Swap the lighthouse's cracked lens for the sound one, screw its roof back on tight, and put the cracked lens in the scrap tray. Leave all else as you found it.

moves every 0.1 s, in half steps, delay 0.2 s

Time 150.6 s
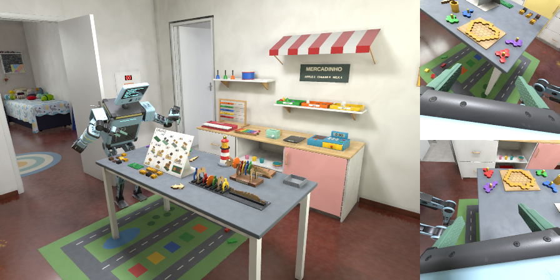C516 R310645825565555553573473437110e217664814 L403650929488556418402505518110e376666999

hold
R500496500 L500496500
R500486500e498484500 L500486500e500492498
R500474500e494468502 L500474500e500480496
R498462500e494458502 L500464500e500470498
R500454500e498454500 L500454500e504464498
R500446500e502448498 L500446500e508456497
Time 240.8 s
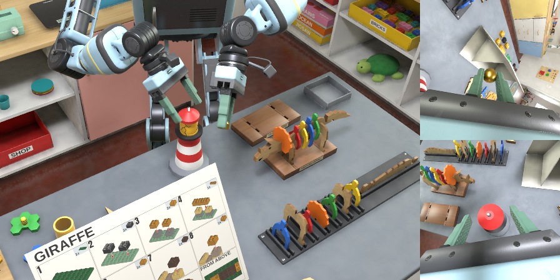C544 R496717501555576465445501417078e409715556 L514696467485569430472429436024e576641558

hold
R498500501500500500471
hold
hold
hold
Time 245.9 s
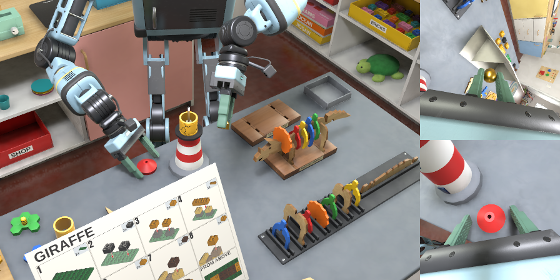C544 R466763499559576472457501410078e390727578 L514696466485569430472429436024e576641558

R489422529500502500500
R512418536500504500500
R534420539501506497500 L500500500
R550420534501506497500
R557422525499508498500e536502471
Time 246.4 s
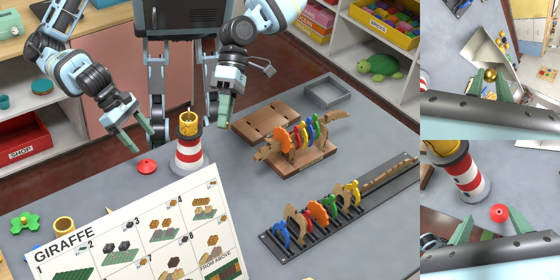C544 R466742507559575470454501411071e383723578 L514696467485569430472429436024e576641558

R563422510499508498500
R563422493499506498500
R561426481499506498500
R557434476499506498500
R547446477499506498500
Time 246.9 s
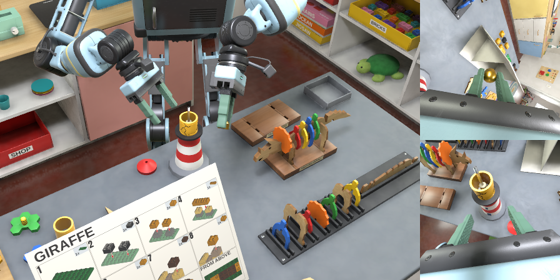C544 R483721509558574466448501415071e397721566 L514696467485569430472429436024e576641558

R532462483
R516480490
hold
hold
hold
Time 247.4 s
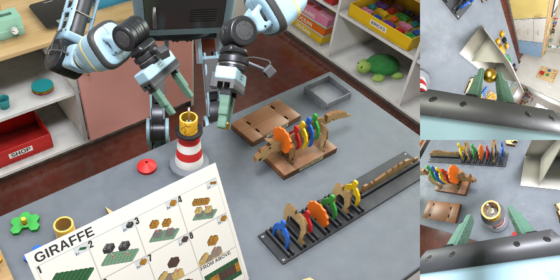C544 R490712505557574464446501416071e405716559 L514696467485569430472429436024e576641558

R509520495
R518542490
R523556486
R525556485
R521546488
R514530491
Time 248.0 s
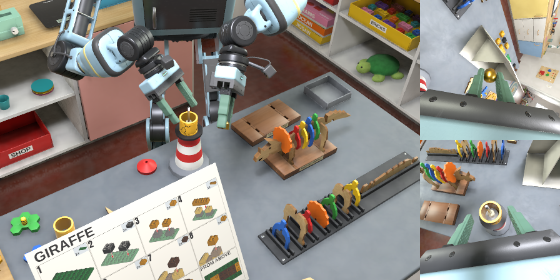C544 R494722502557574464446501416071e408720561 L514696467485569430472429436024e576641558

R507514496
R502506499
hold
R498500501500500500473
hold
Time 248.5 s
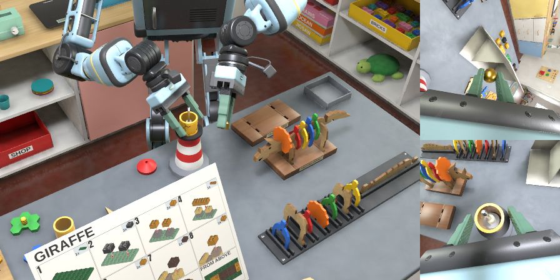C544 R497727501557574464446501416071e409721562 L514696467485569430472429436024e576641558

hold
R500500500
hold
hold
R500480500500500500493
R500458500
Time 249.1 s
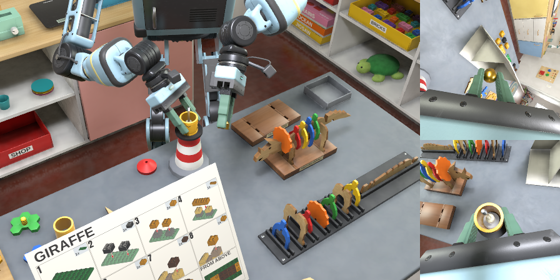C544 R497727501557574464446501416046e409721562 L514696467485569430472429436024e576641558

R502432499
R499416498e517468469
R496406493500502500500
R490404484
R475412464500506500500
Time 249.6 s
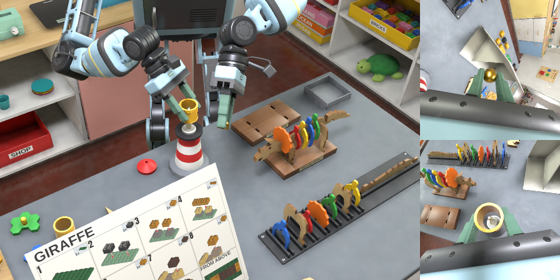C544 R497711501557574464446501416046e412714555 L514696467485569430472429436024e576641558

R460430444500508500500
R450476435500508500500
R453524438500510500500
R465568453500508500500
R476594468e485544530
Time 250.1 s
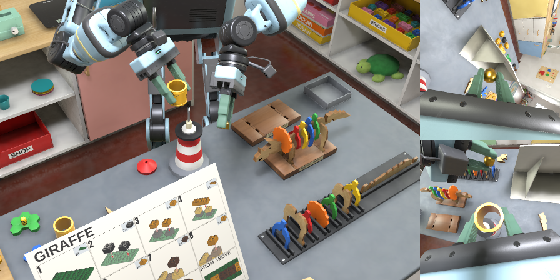C544 R487696488555574461441501419046e410704549 L514696467485569430472429436024e576641558

R481608477498504501500
R484606478
R482606479500504500500
R482606479500504500500
R482604479
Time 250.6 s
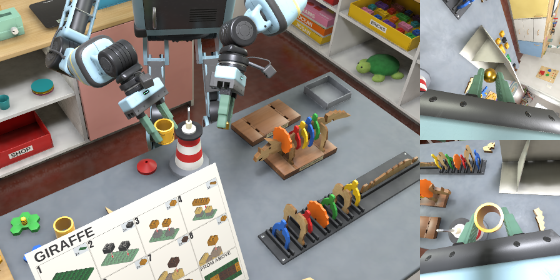C544 R481722480553574458437501422046e406715557 L514696467485569430472429436024e576641558

R485598480500504500500
R488578483
R490556489
R494528496
hold
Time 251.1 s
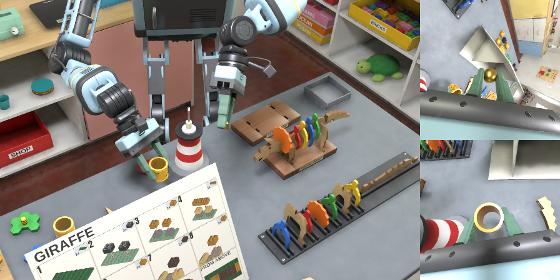C544 R477747474552574457435501424046e407721562 L514696466485569430472429436024e576641558

hold
hold
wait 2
R501498497
hold
hold
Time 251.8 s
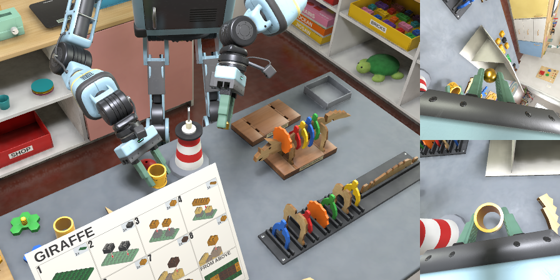C544 R477749474552574457435501424046e407721562 L514696467485569430472429436024e576641558

hold
R499518503
R499538503e511516513
R500552500e513518514
R500552500
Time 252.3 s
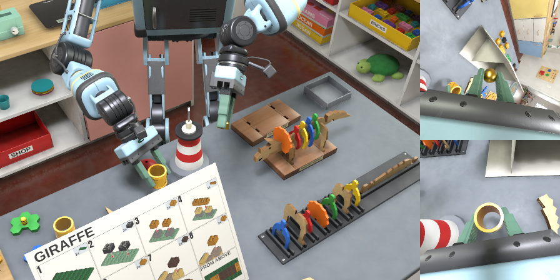C544 R477752474552574457435501424046e408722563 L514696467485569430472429436024e576641558

R498542501
R500526500
hold
hold
hold
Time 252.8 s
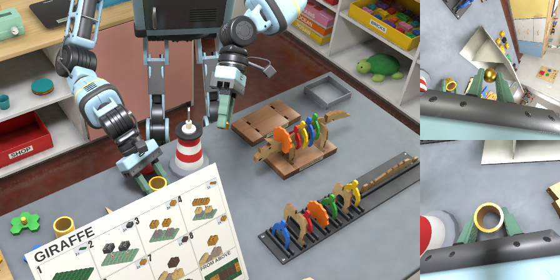C544 R477762473552573456435501424046e410724565 L514695467485569430472429436024e576641558

R501504502500500500507
R501504502500500500524
hold
R500498500
hold
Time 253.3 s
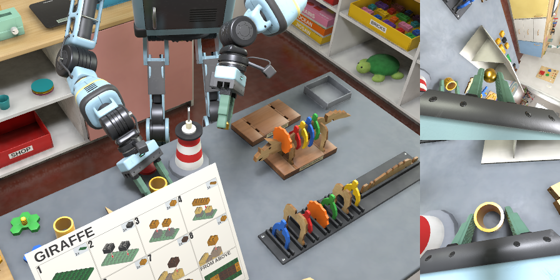C544 R477762474552573456435501424070e410724565 L514696466485569430472429436024e576641558

hold
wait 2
R490480508
R477460514500502500500
R455446511500508500500
R437446502500516500500
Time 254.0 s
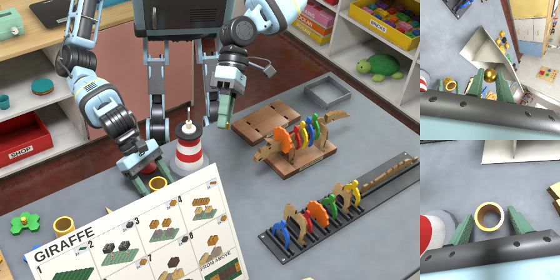C544 R476759475552573456435501424070e406724566 L514696466485569430472429436024e576641558

R424460482500524500500
R419480462500530500500
R416490453498534501500
R415494451497536499500
R414496451497536499500
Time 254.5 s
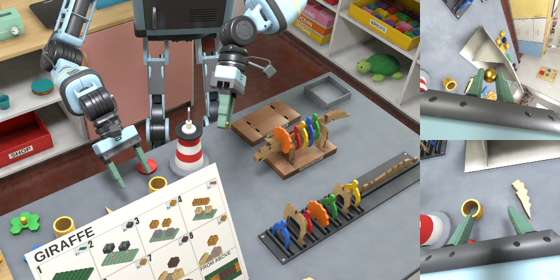C544 R457749470542573446421501439070e397722567 L514696467485569430472429436024e576641558

R416494453498534501500
R416494453500534500500
R416496453500536500500
R419498456498534501500
R424496458498532501500
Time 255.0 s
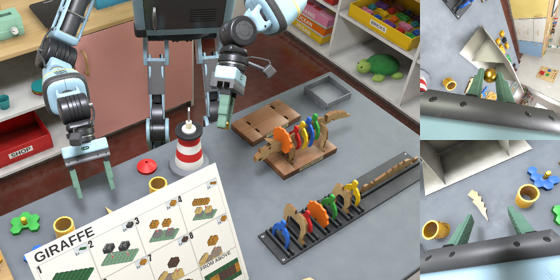C544 R433748457523573435405501468070e396719565 L514696467485569430472429436024e576641558

R438496466498526501500
R458496476498518501500
R477500489500510500500
hold
hold
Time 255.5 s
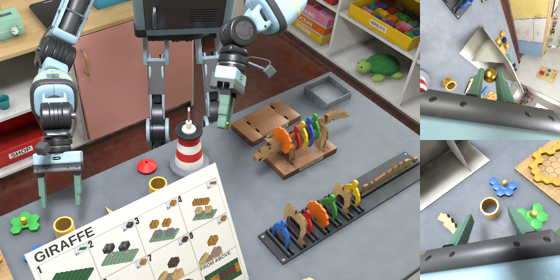C544 R417747448506572431400501492070e397716561 L514696467485569430472429436024e576641558

hold
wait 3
R501502502
hold
R500500500
hold
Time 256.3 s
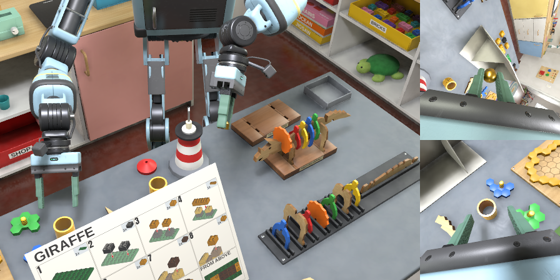C544 R417747448506572431400501492070e397716562 L514696467485569430472429436024e576641558

R501502497
R506518487
R510536473
R513552464
R514554461e543474464
R509546471e536474469
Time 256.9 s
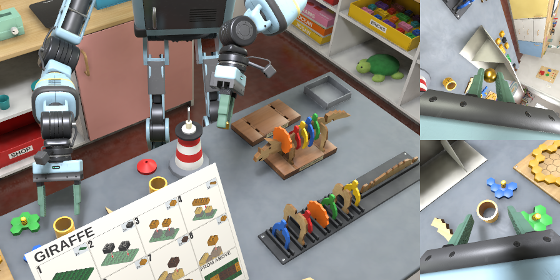C544 R419754443506572431400501492070e402714558 L514696467485569430472429436024e576641558

R502530482e524478479
R501516491e511488490
Re503496497
hold
R500498500500500500473
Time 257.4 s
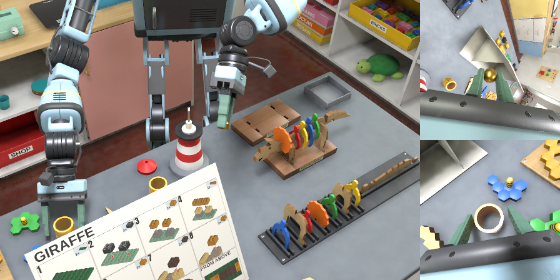C544 R420762438506572431400501492070e408709552 L514696467485570430472429436024e576641558

hold
hold
hold
hold
hold
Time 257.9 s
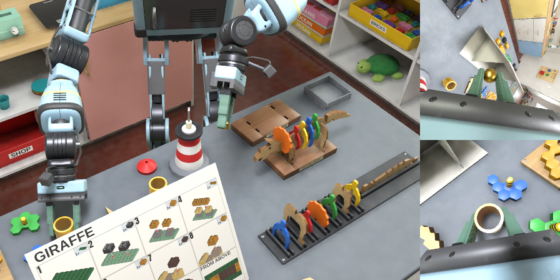C544 R420761438506572431400501492047e408709552 L514696467485569430472429436024e576641558

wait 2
R501476502500500500504
R506450506500498500500
R520434523500490500500
R536432543500482500500
R550436559500476500500
R557442569500470500500
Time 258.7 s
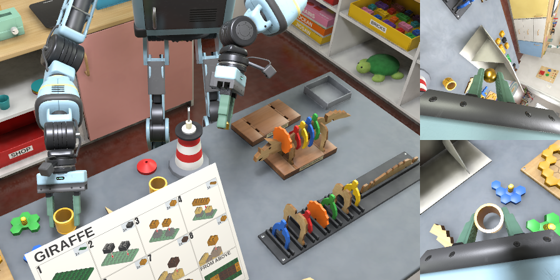C544 R423750442509572431401500487047e400712557 L514696466485569430472429436024e576641558

R561446572499468498500
R563446572501470497500
R563444572502470499500
R563444572502470499500
R561446572500470500500
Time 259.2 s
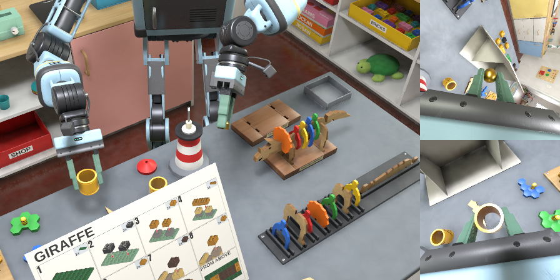C544 R439734461527571435408501462047e389714564 L514696467485569430472429436024e576641558

R561446572500470500500
R561446574501468497500
R561444574501468497500
R561444572502470499500
R561444572500470500500
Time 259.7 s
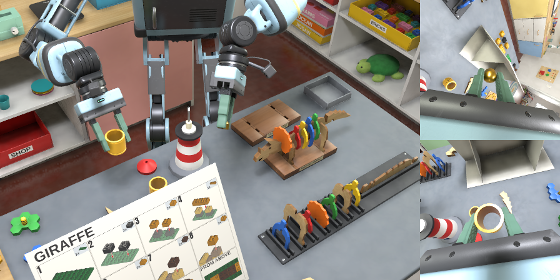C544 R455719481544571446422501438047e385712565 L514696467485569430472429436024e576641558

R560446570500470500500
R555448568502472499500
R544458555502478499500
R532470538500484500500
R517484519
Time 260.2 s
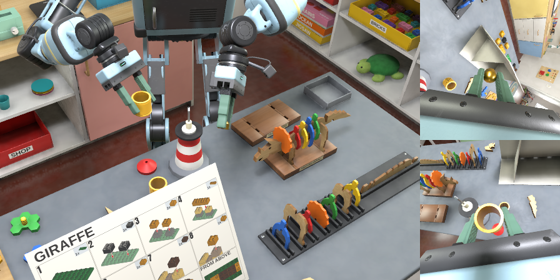C544 R470705500557572459441501419047e387708560 L514696467485569430472429436024e576641558

hold
R500500500
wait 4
R499500498
hold
hold
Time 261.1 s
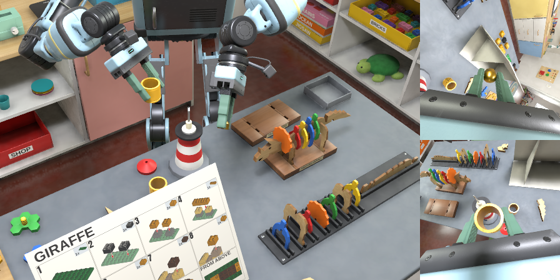C544 R473702504559572462445501416047e388708560 L514696467485569430472429436024e576641558

hold
R522500497
R549500494
R569500491500498500500e559504475
R577500491e567504473
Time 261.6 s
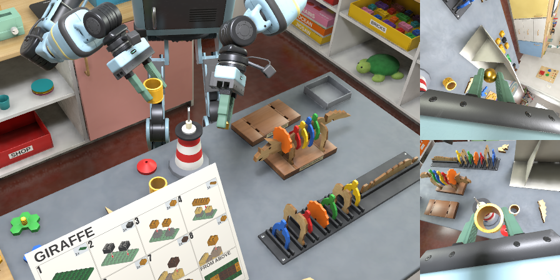C544 R478702503559572462445501416047e393708557 L514696467485569430472429436024e576641558

R577510491
R569526491
R543546496
R517566500
R503574501
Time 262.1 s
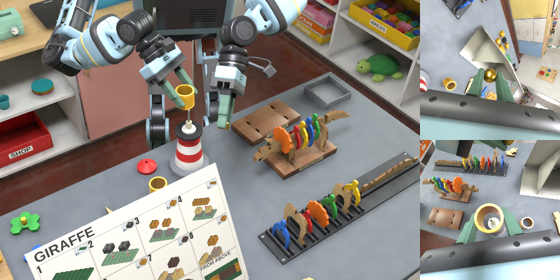C544 R497708501559572463446501416047e407710553 L514696466485569430472429436024e576641558

R500572500
R500558500
R500542500
R498528501
R498520501
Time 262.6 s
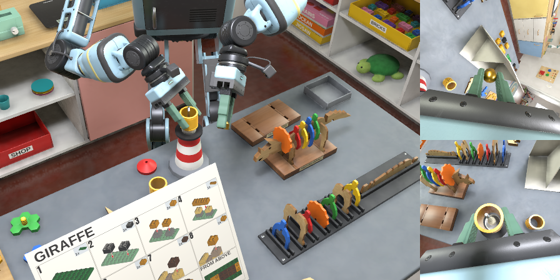C544 R497724501559571462446501416047e405717559 L514696467485569430472429436024e576641558

R500510500
hold
hold
R500504500502500499523
hold
hold
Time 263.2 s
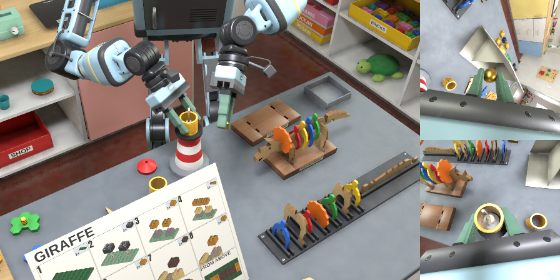C544 R497727501559571462446501416047e405718560 L514696467485569430472429436024e576641558

hold
hold
hold
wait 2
R488480508
R472460518500500500508
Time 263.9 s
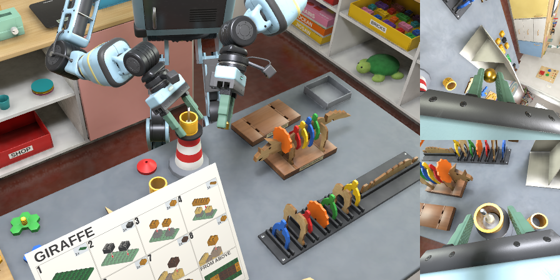C544 R497727501559572463446501416070e405719560 L514696467485569430472429436024e576641558

R448464528500498500500
R431486539501494502500
R423526539501492504500
R426558530501492504500
R428576512503492503500
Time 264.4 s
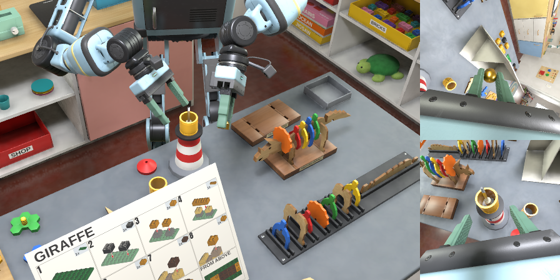C544 R482723509559572465449501414078e391717566 L514696467485569430472429436024e576641558

R430578492504492505500
R434578474504492505500
R442572461501494504500
R454556463501494502500
R466540476501496502500
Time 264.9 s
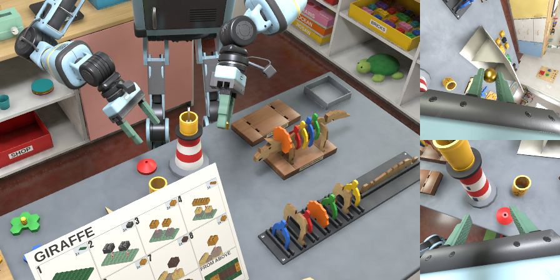C544 R464744505559575471455501411078e379717576 L514696467485569430472429436024e576641558

R483520487
R494506496501500502500
hold
hold
hold
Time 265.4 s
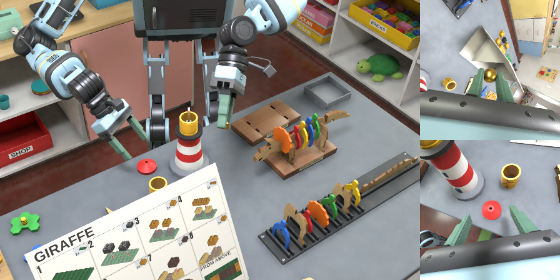C544 R459749502559576472457501410078e378717576 L514696467485569430472429436024e576641558

hold
R503500501
hold
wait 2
R509520497
R518540492
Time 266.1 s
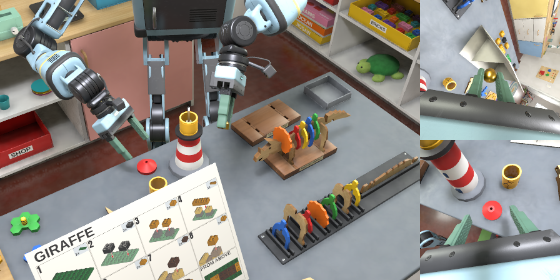C544 R460749502559576472457501410078e378717576 L514696467485569430472429436024e576641558

R525554487
R526554485
R521544488
R514530493
R508514497
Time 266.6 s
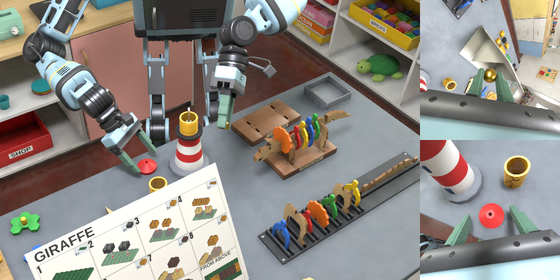C544 R466762498559576473457501410078e386722575 L514696466485569430472429436024e576641558

hold
R500500500
R500500500500500500471
hold
hold
hold
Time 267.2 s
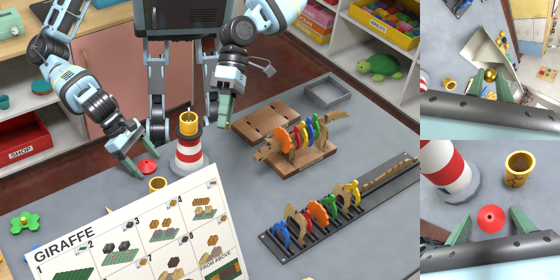C544 R467764498559576472456501410069e387723575 L514696467485569430472429436024e576641558

hold
hold
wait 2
R500478500500500500504
R500456500
R503434501500502500500
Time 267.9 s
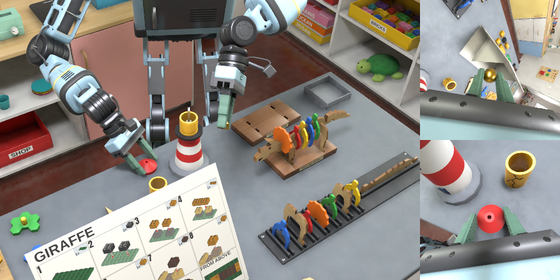C544 R467762498559576472456501410053e387722575 L514696466485569430472429436024e576641558

R506422504
R506412506500504500500
R510410509500506500500
R512406511500506500500e502482480
R512406511500506500500
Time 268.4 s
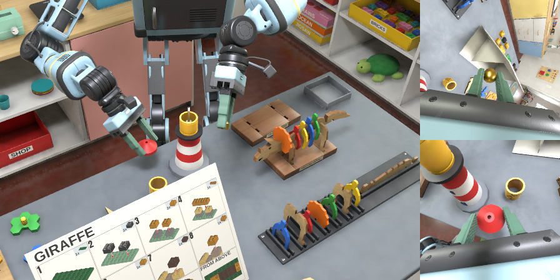C544 R468740500558576470453501411053e384717570 L514696466485569430472429436024e576641558

R512408511500506500500
R512408511500506500500
R512410511502506499500
R510416509502506499500
R509434508500506500500
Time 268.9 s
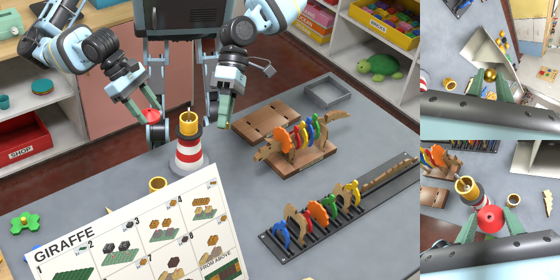C544 R471715503556576467448501414053e386710562 L514696467485569430472429436024e576641558

R506454506
R503478503
hold
R500500500
hold
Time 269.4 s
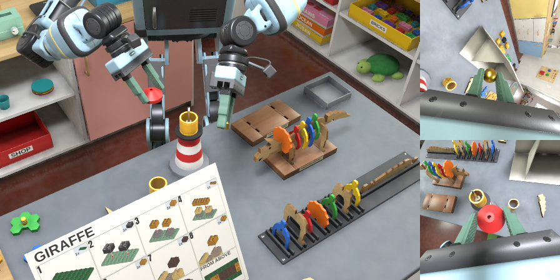C544 R473704504555576466446501416053e388705558 L514696467485569430472429436024e576641558

R504500499
R524500496
R546500493
R566498490
R578498488
R578504488
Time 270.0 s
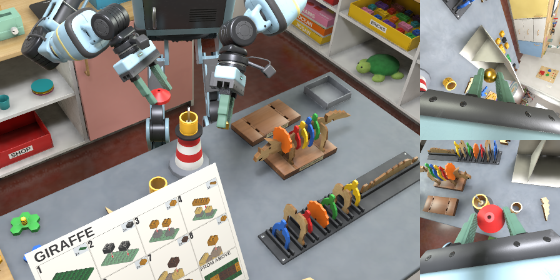C544 R482704503555576466446501416053e396705554 L514696467485569430472429436024e576641558

R571512491
R542524494
R515536499
R501536502
R498530501
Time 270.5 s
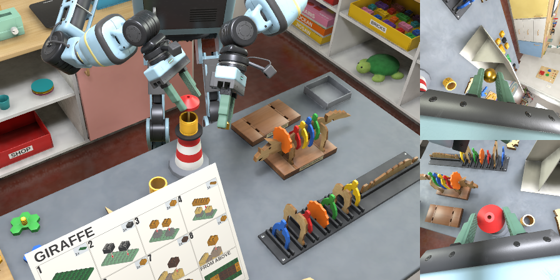C544 R496709501555576466446501416053e407706551 L514696466485569430472429436024e576641558

R500526500
R500526500
R498524501
R498522501
R500514500
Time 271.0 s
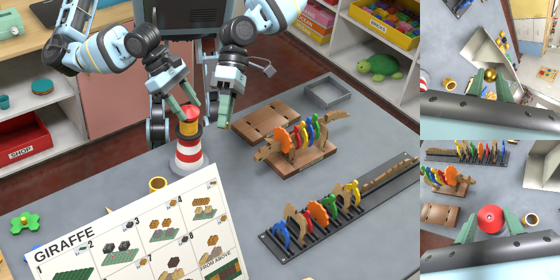C544 R496717501555576466446501416053e406710554 L514696467485569430472429436024e576641558

hold
R500502500
hold
R500502500500502500526
hold
R500500500500500500500
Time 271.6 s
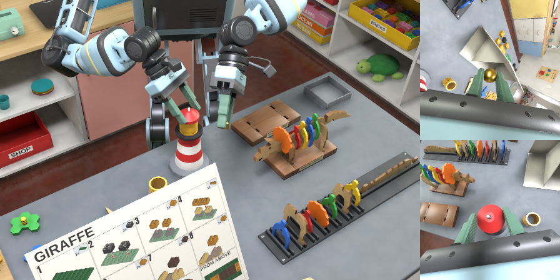C544 R496718501555576465446501416061e405711554 L514696467485569430472429436024e576641558

hold
hold
hold
R483506512497500497522 L495500510506496500500
R467514522495500491500 L488502521515492501500
R472528518490500482500 L477504533522490501500
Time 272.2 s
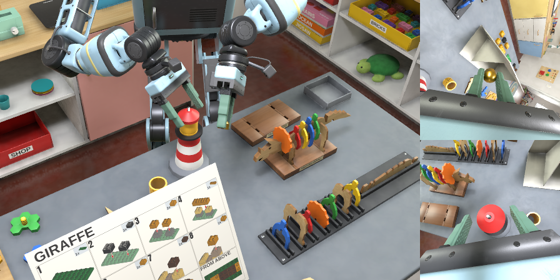C544 R496718501555576465446501416079e403712555 L514696467485570430472429435024e576641558

R488538508483500474500 L474504541527488499500
R495546504481500470500 L475506544529484499500
R495548504481500470500 L474506547532484500500
R502550499480500473500 L472506548532484500500
R511550494483500476500 L472504548532484500500
